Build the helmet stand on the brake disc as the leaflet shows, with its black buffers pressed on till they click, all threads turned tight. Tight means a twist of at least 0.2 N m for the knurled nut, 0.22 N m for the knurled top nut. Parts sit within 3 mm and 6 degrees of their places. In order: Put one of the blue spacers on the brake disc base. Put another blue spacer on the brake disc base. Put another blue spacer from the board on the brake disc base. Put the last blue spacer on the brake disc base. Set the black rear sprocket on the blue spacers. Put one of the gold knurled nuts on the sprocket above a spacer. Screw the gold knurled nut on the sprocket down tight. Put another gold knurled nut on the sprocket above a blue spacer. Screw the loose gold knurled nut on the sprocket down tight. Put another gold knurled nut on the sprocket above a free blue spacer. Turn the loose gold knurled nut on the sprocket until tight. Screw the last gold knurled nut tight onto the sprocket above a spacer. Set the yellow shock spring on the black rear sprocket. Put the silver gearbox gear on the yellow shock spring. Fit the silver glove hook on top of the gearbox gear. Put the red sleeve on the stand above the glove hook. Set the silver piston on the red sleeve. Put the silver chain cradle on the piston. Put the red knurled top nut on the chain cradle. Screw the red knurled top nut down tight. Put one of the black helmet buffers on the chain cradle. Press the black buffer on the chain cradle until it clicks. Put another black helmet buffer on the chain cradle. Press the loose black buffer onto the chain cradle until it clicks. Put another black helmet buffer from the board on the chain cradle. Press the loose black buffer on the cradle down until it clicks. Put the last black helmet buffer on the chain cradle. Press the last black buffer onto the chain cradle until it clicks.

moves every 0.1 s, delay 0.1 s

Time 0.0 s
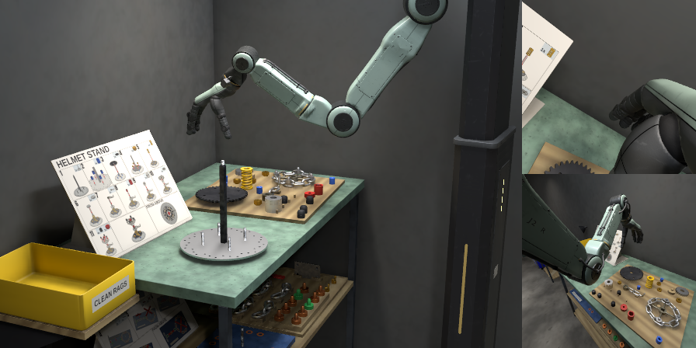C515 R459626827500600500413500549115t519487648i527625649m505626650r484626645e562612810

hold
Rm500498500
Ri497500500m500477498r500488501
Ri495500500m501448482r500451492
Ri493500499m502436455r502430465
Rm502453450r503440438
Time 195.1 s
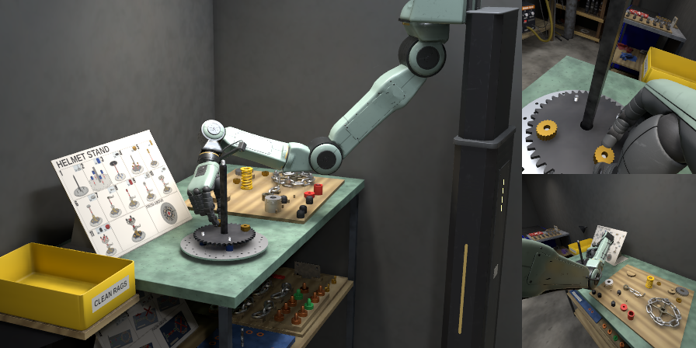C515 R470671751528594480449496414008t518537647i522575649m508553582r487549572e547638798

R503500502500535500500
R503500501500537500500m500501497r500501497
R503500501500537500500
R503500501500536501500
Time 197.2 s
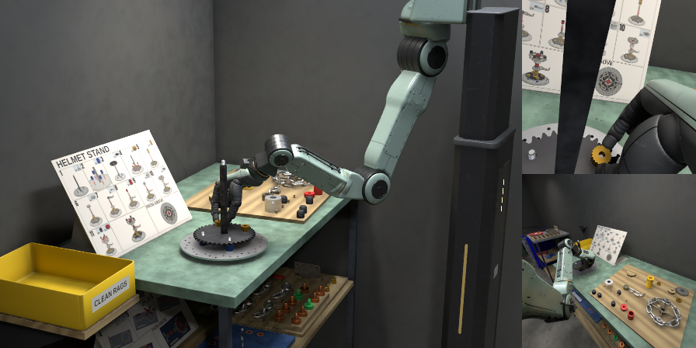C515 R472671751471594480435496576009t515537647i521576650m508554576r486551568e579656782

R497501502500467500500t501499500i500499500
R498501502500466500500
R498501501500466500500i500500499
R497501500500468500500t503503500i500497499m500498513r500497512
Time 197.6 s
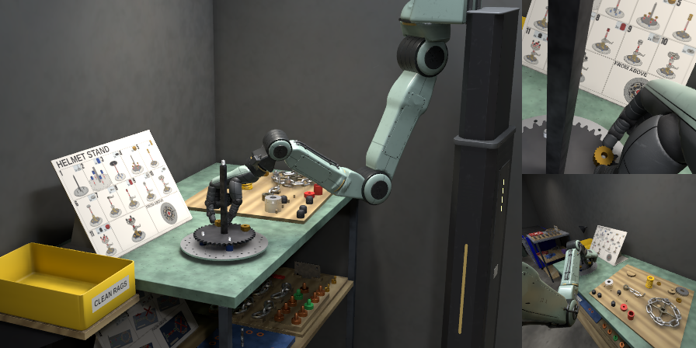C515 R471671751483594470408496540012t516535648i521577650m508554576r486551568e581658789

R498500500499478500500t504512498i502488497m500498511r500497510
Rt504521494i503479494m500499505r500499504
R501501500500510500500t503524492i504477492m500500496r500500497
R502501499500526500500m500500496
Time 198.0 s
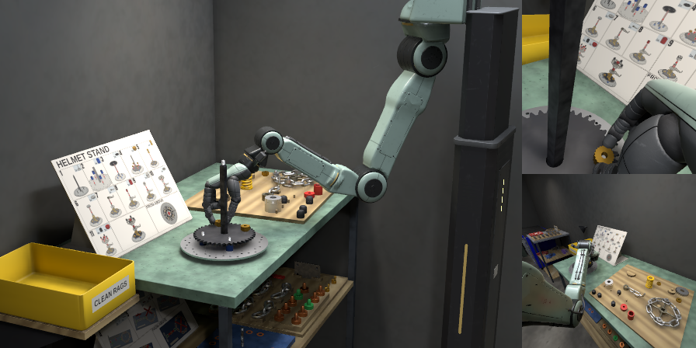C515 R471671751494594466400497509008t518537648i521575649m508552586r487548577e579658793

R503500499500533500500m500500496r500501497
R503501499500534500500m500500496r500501497
R502501498501534500500t507521494r500501497
R501500497501532500500t508519494i503480493m500500497r500501497
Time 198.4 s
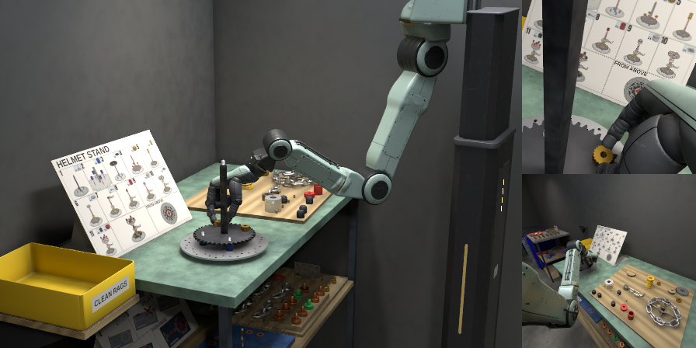C515 R471671751480594471414497551006t514539647i522575649m508552580r487549572e581658788

R501500497501520500500t510518495m500501498r500501497
Rt511516496i502483495m500501498r500501498
Rt511515496i502484495m500502498r500501498
R498500498500500500500t510514497i502486496m500501499
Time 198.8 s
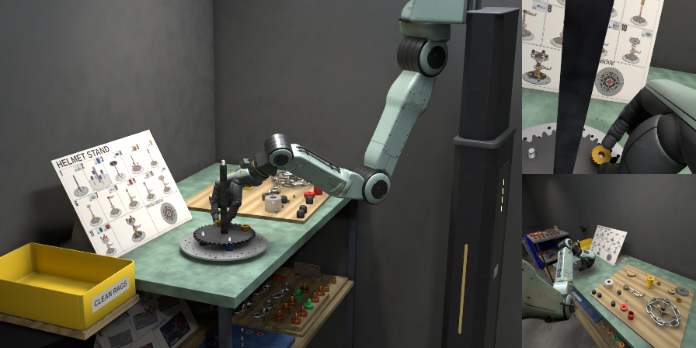C515 R472671752472594480433496574005t513539647i522574649m508553577r486551568e579656782

Rt510512497i502488496
Rt507509498i501491497
R499501496500502500500t502503499i500497499
R500501494500501500500t499500500i499500500
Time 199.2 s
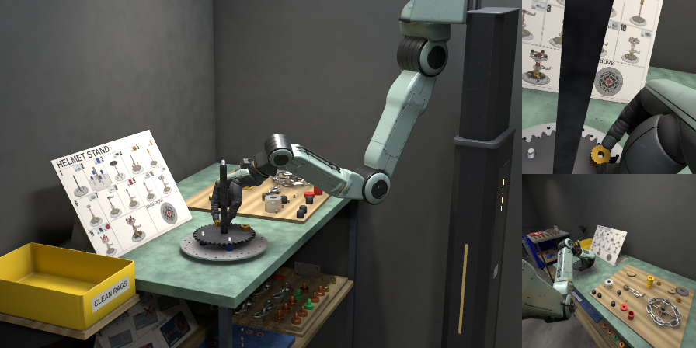C515 R472671752472594480434496575007t514538647i521574649m508554576r486551567e579656782

R499501495503488497500t500499500i500499500
R497501497506473495500i500498499
R497500498507465495500t500498500i500498499
R498500499508463496500t500497500i501498499
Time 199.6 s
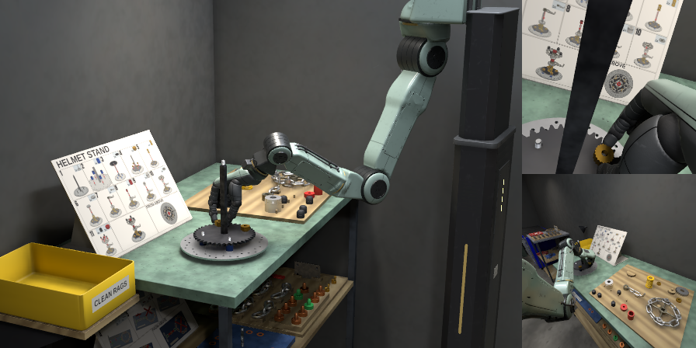C515 R472671750479596480422495562010t514538647i520579650m508554576r486551567e578656783

R498500498508463497500t500497500
R499500498509464498500t500498500
R499500498509465499500i500497499
R499500498509465501500i500497499
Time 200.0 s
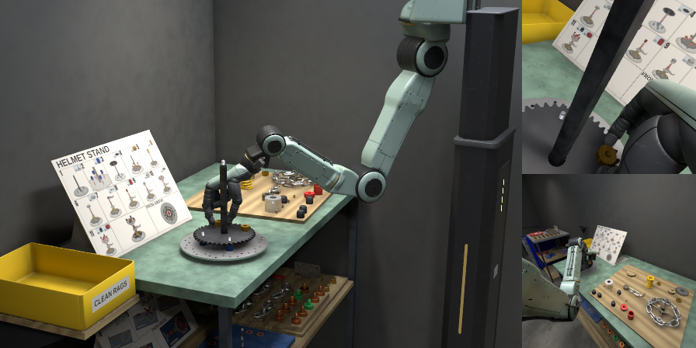C515 R471671750494599486401495511013t514535647i521579650m508554576r486551567e576656788

R500500498509464502500i500496499
R501500499509464503500
R501500499508465504500
R501501499507465505500t506497502i500502501m500499507r500498506
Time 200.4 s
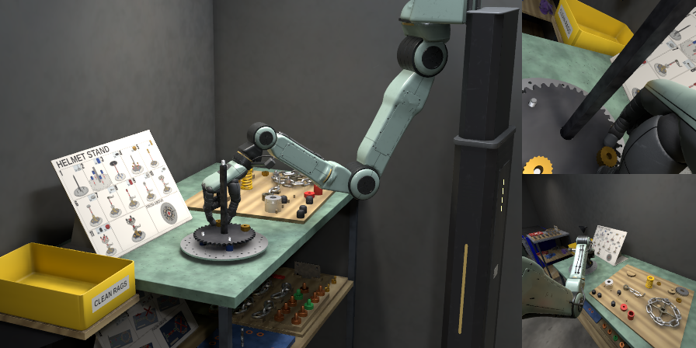C515 R471671750495600498410495458012t514535647i521577649m508554576r486551567e572655790

R501500500504475504500t505501502i499503501m499498514r500497513
R500501500501490502500t505507499i501494498m499499511r500498511
Rt504523493i504477492m500500503r500500503
R500502500t505536485i506465485m500500496r500500496
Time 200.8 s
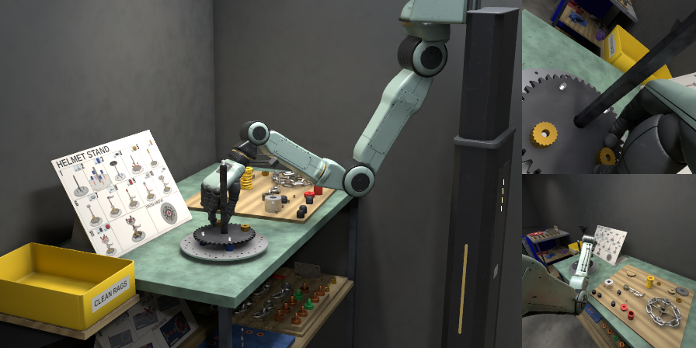C515 R471671749490599502431494428011t519535649i521578650m508552587r487548578e569654792

Rt505536484i506467485r500500496
Rt505537485i505467485m500500496r500500497
R499501500500507500500i504467485m500500496r500500497
R498501501500517500500r500501497
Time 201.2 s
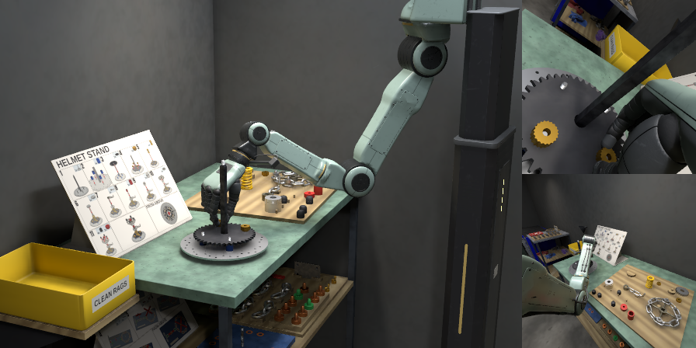C515 R472671749490599502430494428006t519538647i522573648m508552583r487549574e570654792

R497501502500523500500t506536484m500500496r500501497
R497501503500525500500m500500496r500501497
R497501504500526500500
R497501505501526500500t510537484m500501498r500501498
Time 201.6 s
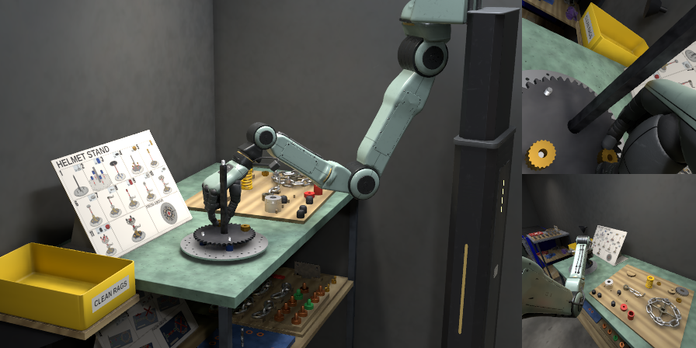C515 R472671749491600504413495451005t515538647i522573648m508552578r487550570e573655790

R497501506501525500500
R498501508501525500500t510532488i504471487m500501499r500501499
R498500508501519501500t505516495i501486495
Rt501500500i499500500m500499501r500499501
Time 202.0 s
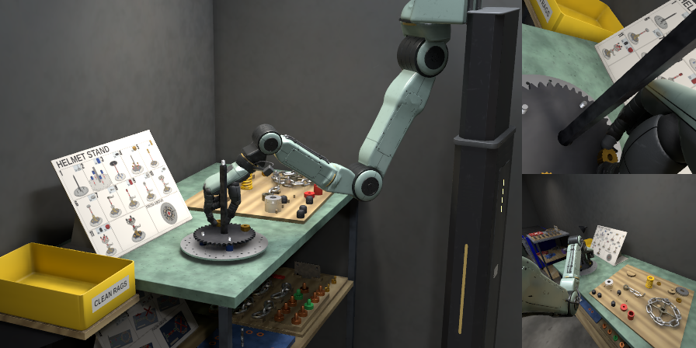C515 R471671749494600507401495485006t514538647i523573649m508553576r486551568e574655785

R499501508501504500500t501499500i499501500m500499501
Ri499500500
R500501503t499500499i500499499
Rt499498500i500499499
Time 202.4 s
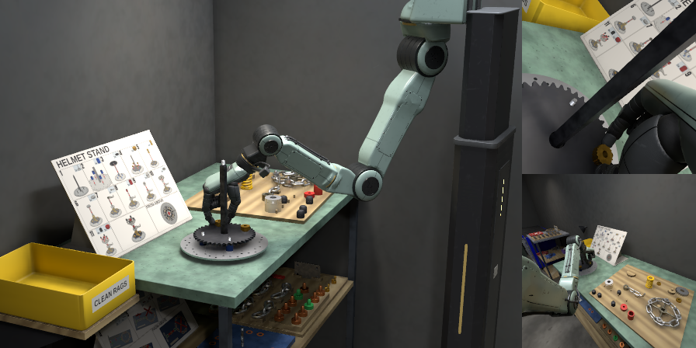C515 R471671751494600508400495493009t516536648i523577649m508552577r487550569e574654785

Ri500500499
R501500500t499497500i499499499
hold
Rt505499501i498503501m500500513r500499510
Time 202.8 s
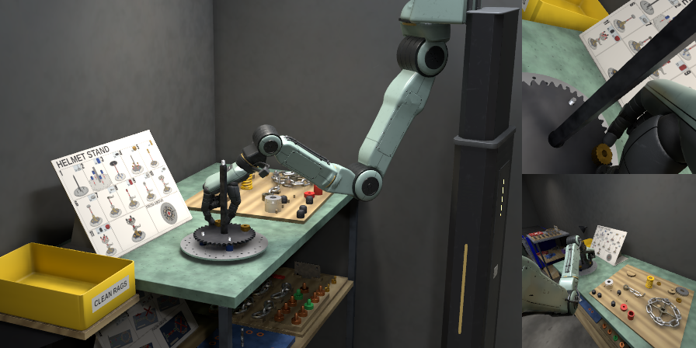C515 R471671751494599508400495494011t515535647i522578649m508552577r487550569e574654784

R500500500500499500500t505506500i499497500m500500511r500499509
R501500499500490500500t506514498i501489498m500501505r500500504
R501501496500477500500t502496501i499502501m500500499r500500499
R501501496500469500500t502493501m500500503r500500502
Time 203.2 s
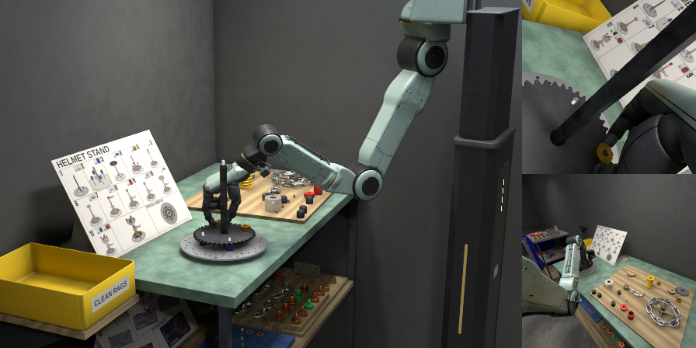C515 R471671751494599508401495487008t518538647i521578649m508552587r487549577e574655785

R501501498499467500500t502496501i500502500
R500501500499476500500t503516497i503484496m500500501r500500501
R500501502t503531490i505469489m500500496r500500497
Rt504539484i506464484
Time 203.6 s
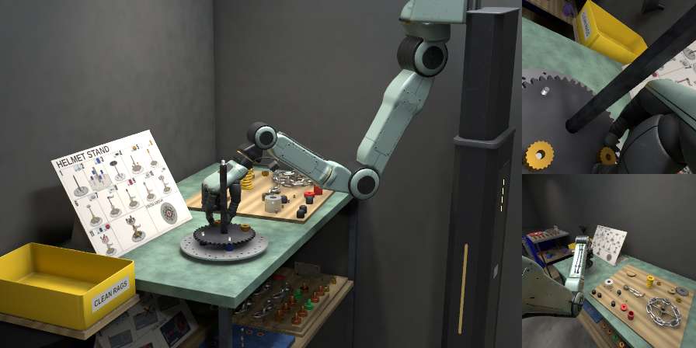C515 R471671749491599505415495447009t520536648i521577649m508552589r487549579e572655790

Rm500500496r500500497
R499501501500508500500t503537484m500500496r500500497
R498501502500517500500i505466484m500500496r500500497
R498501502500523500500m500500496r500501497
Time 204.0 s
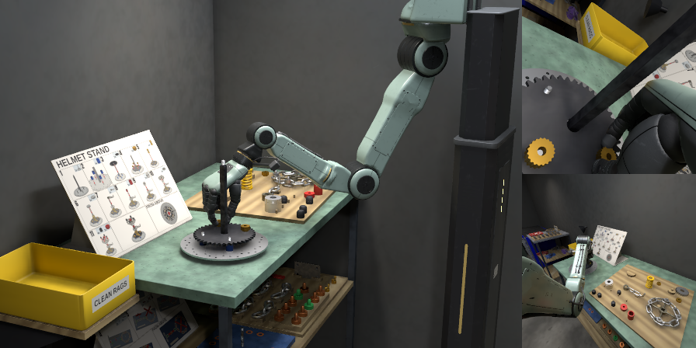C515 R471671749491599505414495450005t521539648i523574649m508552583r487549575e573655790

R497501503500525500500m500500496r500501497
R497501505501525500500t507537483r500501497
R497501506501525500500m500501497r500501497
R498501507501525501500
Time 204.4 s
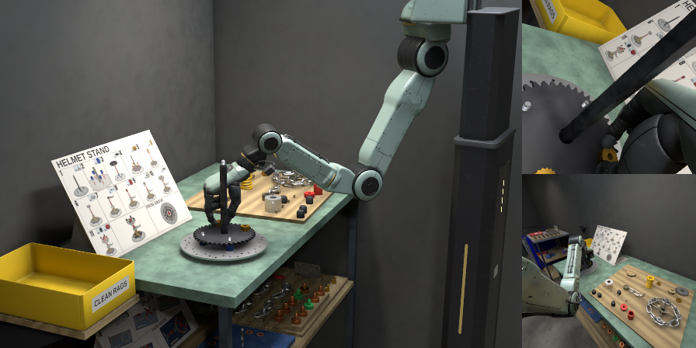C515 R471671749494600507402495481004t515539648i523573649m508552578r487550571e574655786

R498500509501526501500t511534487i503470487r500501498
R499500510501519500500t506516495i500486495r499500500
R499501511501509500500t501500500i499501500m500499501r500499501
Rt501500500
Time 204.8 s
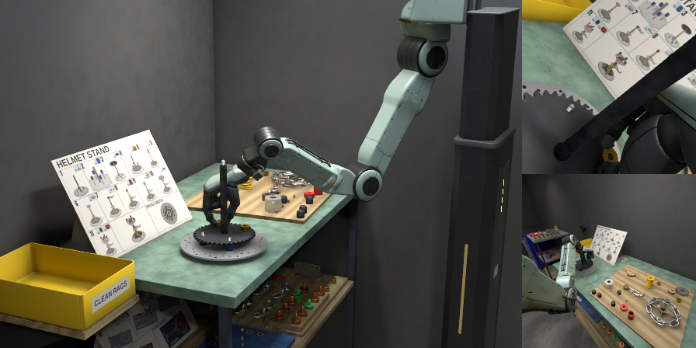C515 R471671748496600509401494513005t513539648i525572649m508553576r486551568e573653781

Rt501500500i499501500
R501501503i500499500
Rt500499500i500500499
R500501497t500497500i500502500
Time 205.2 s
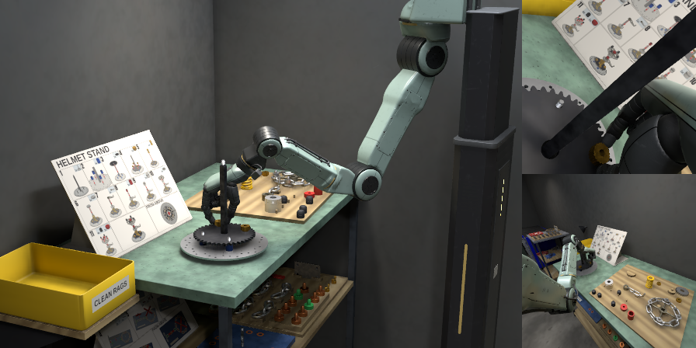C515 R471671752496599509401494516008t514537648i523576649m508552577r486550569e573653781

R500500498t501497500
Rt502497500i500501500
hold
hold
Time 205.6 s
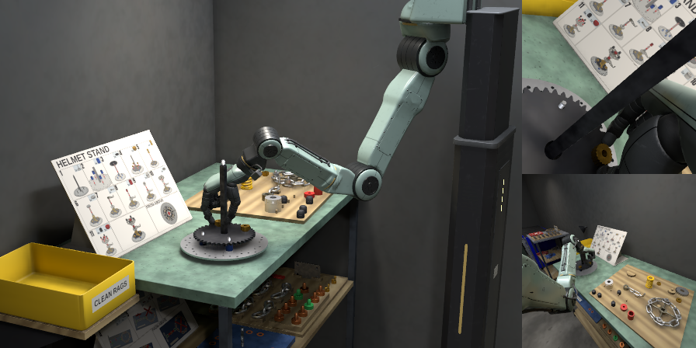C515 R471671751496599509401495516011t513535647i523578649m508552577r487550569e573653781

R500500501i500499500
Rt501499500
R501501499500489500500
R502501496500474499500i500499500
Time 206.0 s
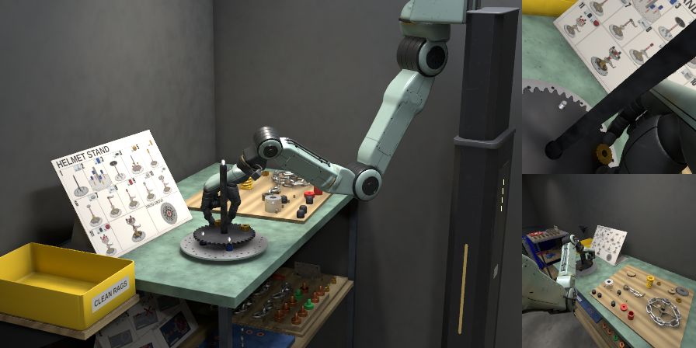C515 R471671751496599510401494516012t514534647i523578649m508552577r487550569e573653781

R502501497500465499500i500498499
R501501499499463500500
R501500501499463500500t499500500
R501500501499463500500t505497502i498503501m500500507r500499506
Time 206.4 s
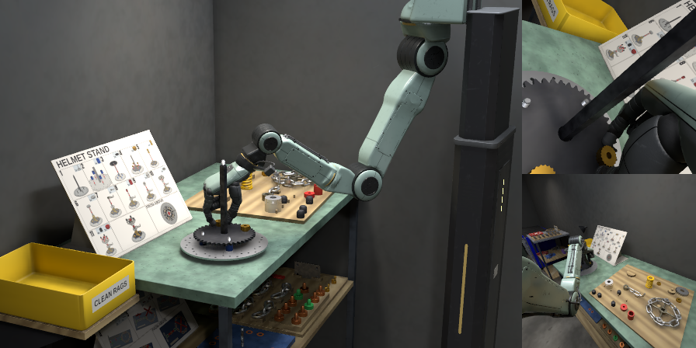C515 R471671750493599507405495470011t515534647i523577649m508552577r487550569e574655787

R500500501499473501500t505501502i497506502m500500512r500499510
Rt504502501r500499509
Rt501505500
Rt500505500i499501500
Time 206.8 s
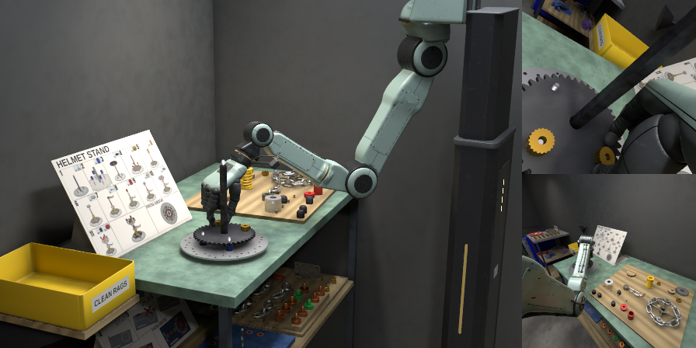C515 R471671750490599504423495437014t519534649i521582650m508552588r487548578e571654791

hold
Rt501506498i500492498
Rt502519494i503479494m500500497r500501497
Rt504532487i506467488m500500496r500500496
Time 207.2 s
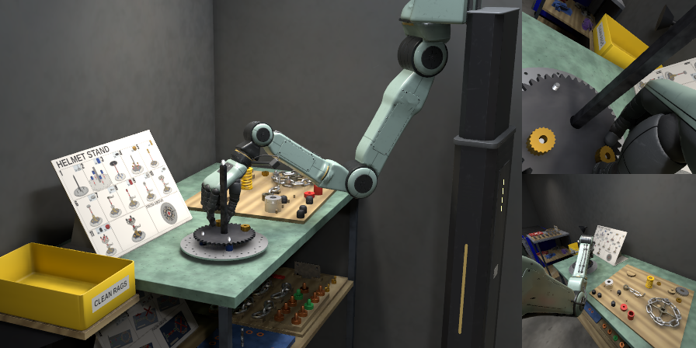C515 R472671750490599504422495437009t519537649i520579649m508552589r487548580e571654791

Rt505538483i506465485
Ri506466485m500500496r500500497
R499501499500507500500t506538483m500500496r500500497
R497501501500517500500m500500496r500500497
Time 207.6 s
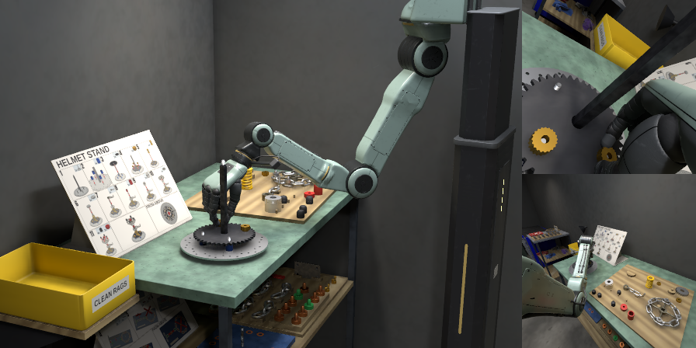C515 R472671750490599504422495438005t517539648i523574649m508552584r487549575e571655791

R496501502500523500500t509538483m500500496r500501497
R496501503500525500500t511538483m500500496r500501497
R495501505500525501500
R495500508501525501500i504471486m500501497r500501497
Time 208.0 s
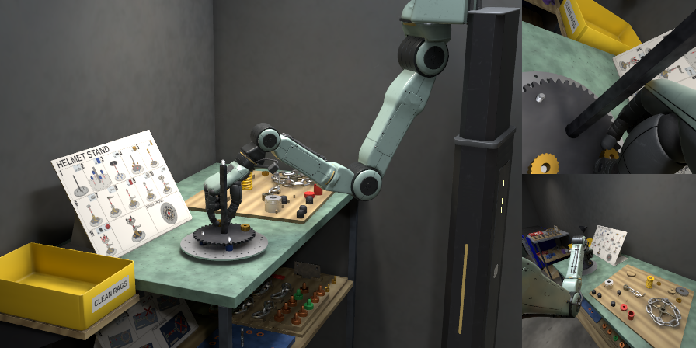C515 R472671748493600505406495466000t524547646i523569647m508552579r487550571e574655788

R497500512501526500500t497521489i504474487
R499500513501526500500t496518491r500501498
R499500512501519500500t495512495i502478491m500500501r500500501
Rt492495502i499494498m500499507r500499505
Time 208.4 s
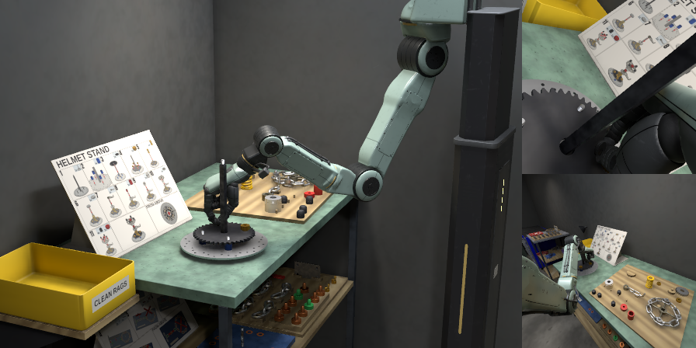C515 R471671750495600508400495501000t529559642i524566647m508553576r487551568e574654784

Rt490477506i496510502m499499511r500500508
R501501503501501500500t488474507i496514503m499500511r500500508
Rt487473506i497512502m500500503r500499506
Rt487477504m500500503r500498504
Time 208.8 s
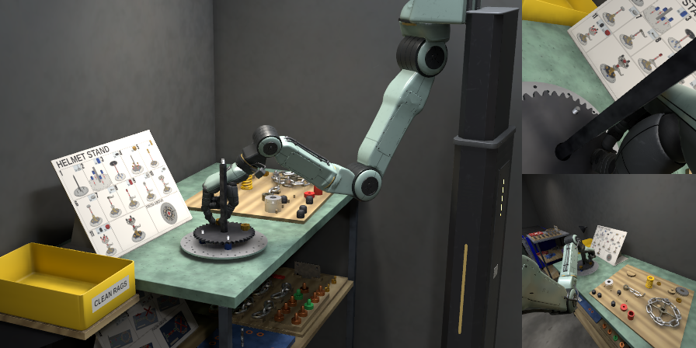C515 R471671751495599509400495505005t526541647i522577650m508552588r487550577e573654783

Rt491486501
hold
R500502498t499495500
Rt501498500
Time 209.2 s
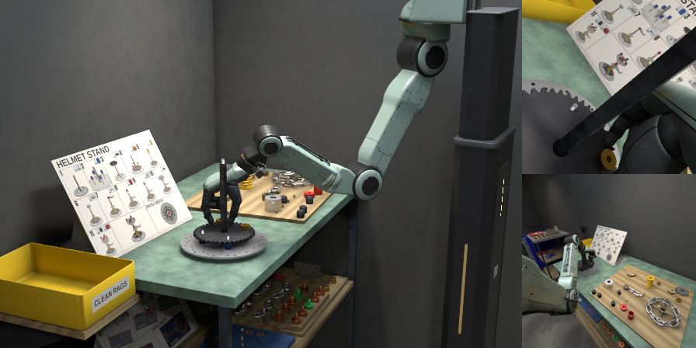C515 R471671752495599509400495505021t515526649i520581650m508552589r487548580e573654783

Rt503499501
Rt504501501
R500501500t504500501i499502500
R500497500t505501500
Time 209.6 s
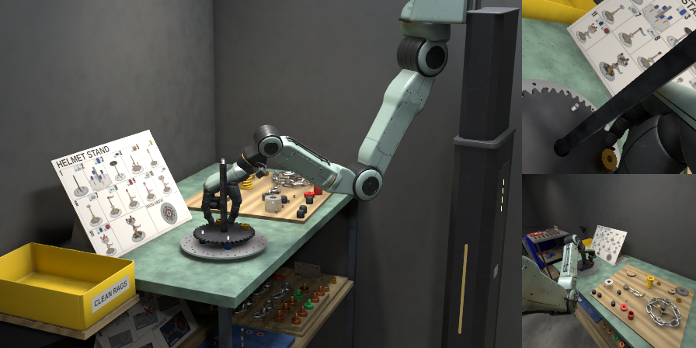C515 R471671751495599509400495505021t515526649i520581650m508552590r487548580e573654783

R500491500t505501500i500501500
R500487502t502503500
R501488505t500503500
R501496507
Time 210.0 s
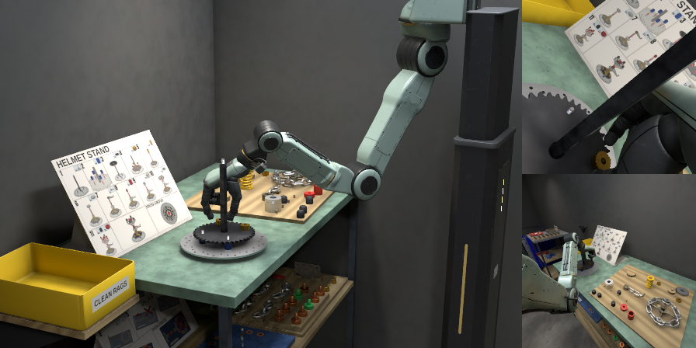C515 R471667752495599509400495505020t520528649i520582650m508552590r487548580e572653782

R501505507
R500511505
R500513502
R500510500
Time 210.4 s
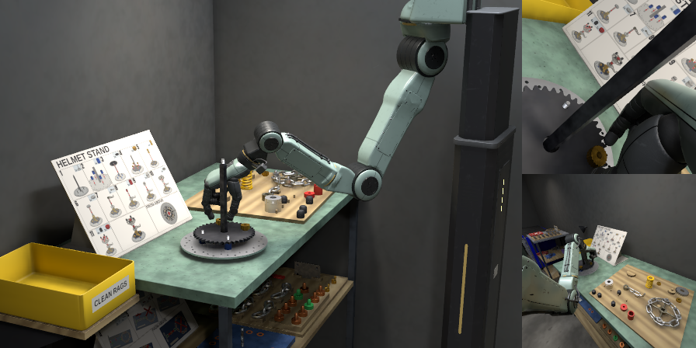C515 R471670754495599509400495505018t519530649i520582650m508552590r487548580e573654784

hold
hold
R501502497500486500500t501502500i500498500
R502502495500472500500t501505499i500496499m500500499r500500499
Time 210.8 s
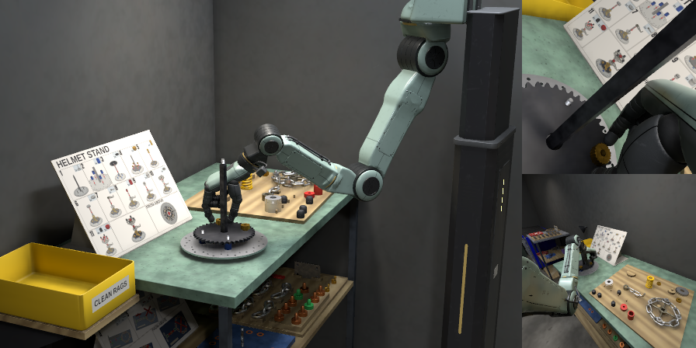C515 R471671754495599509400495502018t519530649i520582650m508552590r487548580e574654784

R502502497500467500500t501511498i501490498m500500497r500500497
R501502499500466501500t500501500i499500500m500501500r500501500
R500502500499466500500t500497501r500500501
R500501501499469500500t500502500i501497500
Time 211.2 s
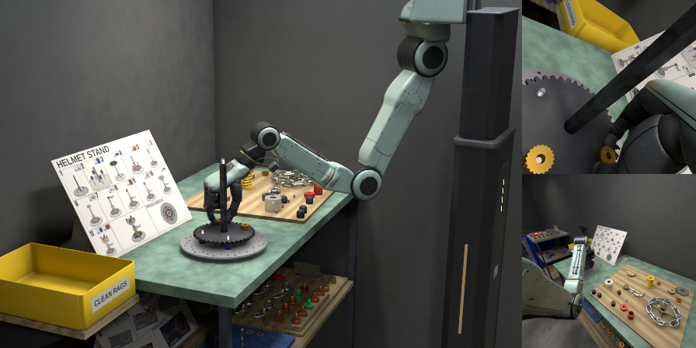C515 R472671752491599506411495454010t520537648i520579650m508552588r487549579e574656790

R500501502499481500500t501518494i503480494m500500498r500500498
R500501501499493500500t503533487i506467487m500500496r500500496
R499501500t503536484i506465484
R499501501500501501500t503536484i505466484m500500496r500500496
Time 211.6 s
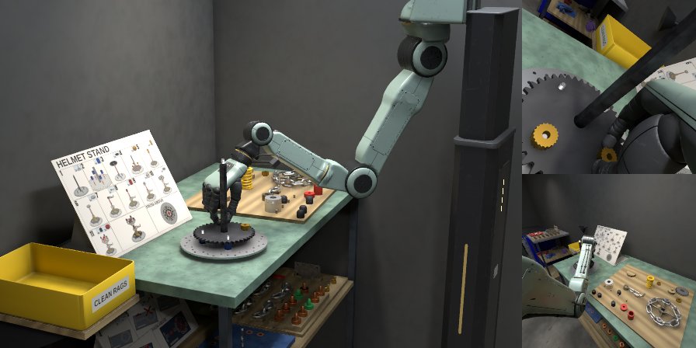C515 R472671752491600503424495435005t521539647i524573649m508553586r487548577e571655793

R497500502500510501500t501534485m500500496r500500497
R494499506501520500500t498523490i503476488m500500496r500500497
R494499508502524501500t498523489i503475487m500500496r500501497
R494499510501525501500t493488505i496512504m500500508r500500507
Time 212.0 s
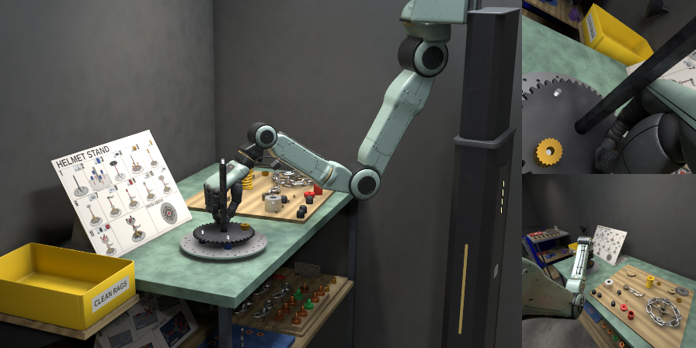C515 R473672751492600504414495450000t526552644i524564646m508553581r487548573e573655791

R495499510501525501500t494491505i498508504
R495499510501526501500t494495504i497506504
R496500510501526500500t498496502i498505503m500500502
R496501511502524500500t499493501i497509503
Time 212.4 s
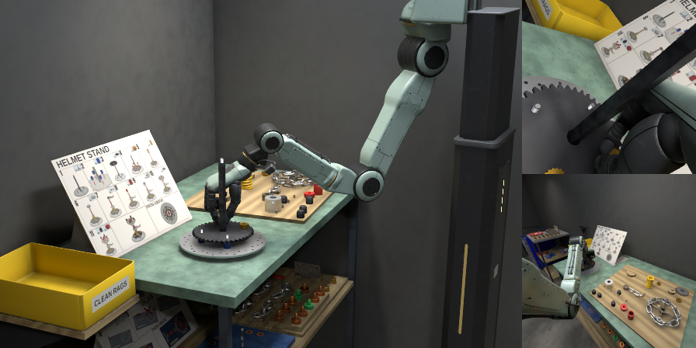C515 R472671751494600506401495484000t519546648i524564648m508553590r487548580e575656787

R497501510502515501500t500488500i496515502
R498501509t501484500i495522502
Rt502483500i495525502
R498500509501502500500t502484501i494527503
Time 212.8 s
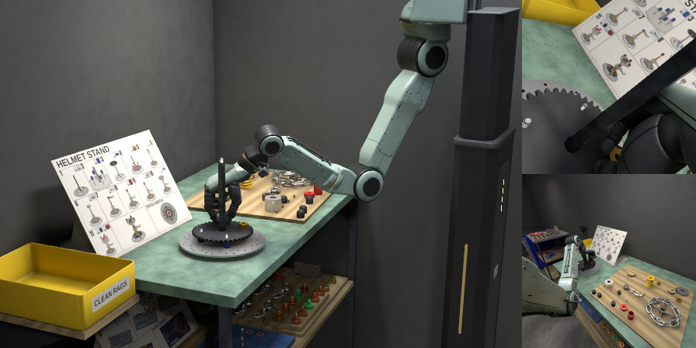C515 R472671752495600508400495501003t519538647i523567647m508552590r487548580e574655784

Rt501488501i494522502
Ri499500500
R501501498t499497501i501491500
Rt499499501i502488500
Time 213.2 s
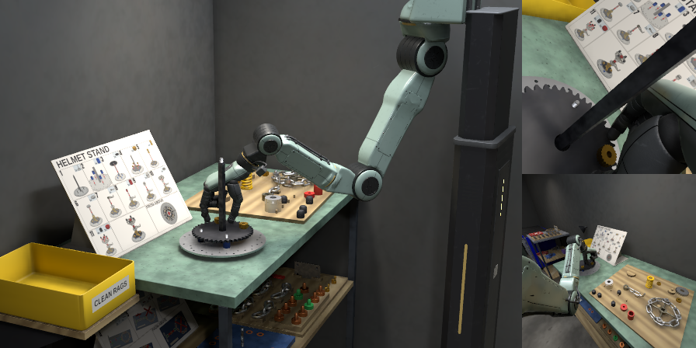C515 R471671755495600509400495503027t520525648i519590651m508552589r487548580e574655785

Rt500501501
Rt500502500
R500501499t500501500i499500499
R500495500t500501500
